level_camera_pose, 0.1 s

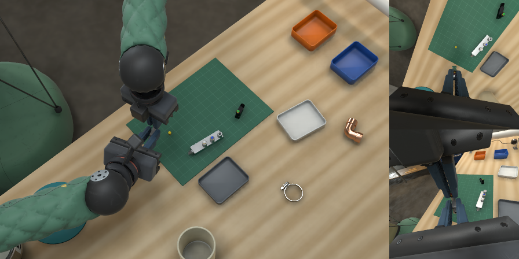R -138 1077 539, 34 45 82, 92 0 -38, 11. L -130 1052 559, 0 100 0, 84 0 -54, 6. Camera 1201, -4 89 45, 100 4 0
R465769385534545582592500462011 L467763390500600500584500446006

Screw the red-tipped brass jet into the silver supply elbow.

R465769385534545582592500462000 L467763390500600500547500412000
